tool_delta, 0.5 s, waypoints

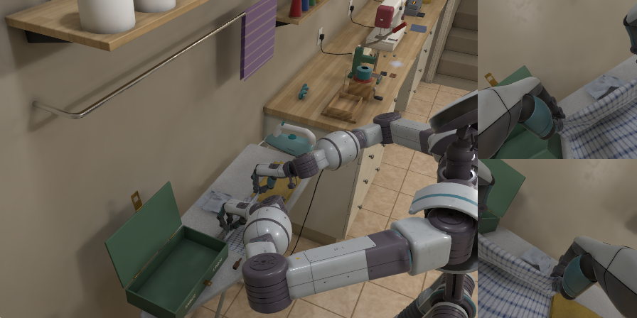R 102 1223 1481, -30 94 15, -84 -33 43, 0, tips 19 44 152, 30 59 154, 6 59 154. L -12 1222 1267, -30 94 16, 83 34 -43, 0, tips 20 -45 152, 33 -59 154, 5 -60 153. Base. Camera 2210, 1 59 81, 100 -2 0

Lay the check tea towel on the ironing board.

R501439526500500500500t505522492i498485493m501494496 L500561526500500500501t504476491i495515493m501506497 B500500500
